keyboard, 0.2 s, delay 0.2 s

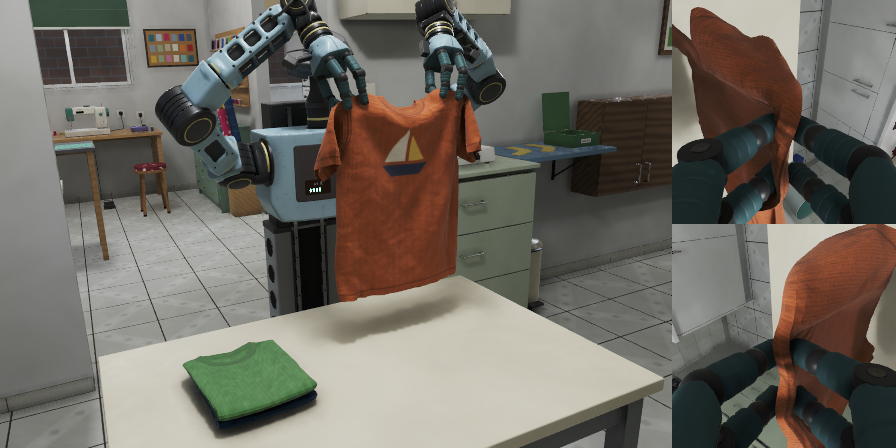R 30 66 1057, 44 80 -41, -35 57 74, 0, tips 18 -5 132, 19 9 131, -19 9 132, -19 -6 133. L 226 66 1152, 3 80 -60, 35 -57 -74, 0, tips 18 8 132, 19 -7 133, -19 -6 133, -19 9 133. Base. Camera 548, -1 27 96, 100 4 0

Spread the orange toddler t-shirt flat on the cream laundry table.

-
